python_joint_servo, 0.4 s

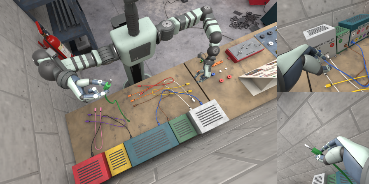R joints 155 69 86 97 50 -23 23, 444 -235 736, 27 96 -6, 96 -27 0, 3, tips 13 29 104, 13 53 105, 6 38 52, -8 37 46. L joints 93 97 90 124 44 -13 -49, 415 293 252, -5 -59 -81, -100 9 0, 12, tips 12 -22 104, 13 -57 106, 5 -36 62, -8 -34 55. Torso joints 793. Base. Camera 634 -178 1092, -35 8 -93, 41 91 -8
right.servo_j([2.704, 1.213, 1.504, 1.689, 0.875, -0.409, 0.404])
right.gripper.move(0.003)
right.move_thumb(0.013, 0.029, 0.104)
right.move_index(0.013, 0.053, 0.105)
right.move_middle(0.006, 0.038, 0.052)
right.move_ring(-0.008, 0.037, 0.046)
left.servo_j([1.625, 1.686, 1.570, 2.157, 0.761, -0.228, -0.860])
left.gripper.move(0.012)
left.move_thumb(0.012, -0.022, 0.104)
left.move_index(0.013, -0.057, 0.106)
left.move_middle(0.005, -0.036, 0.062)
left.move_ring(-0.008, -0.034, 0.055)
torso.move(0.793)
base.move(0.000, 0.000, 0.000)

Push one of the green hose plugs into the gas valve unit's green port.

right.servo_j([2.708, 1.224, 1.505, 1.687, 0.881, -0.417, 0.397])
right.gripper.move(0.000)
right.move_thumb(0.015, 0.044, 0.098)
right.move_index(0.016, 0.037, 0.099)
left.servo_j([1.628, 1.687, 1.575, 2.172, 0.766, -0.218, -0.849])
left.move_thumb(0.013, -0.022, 0.104)
left.move_middle(0.005, -0.036, 0.063)
left.move_ring(-0.009, -0.034, 0.055)
base.move(0.014, 0.022, 0.001)
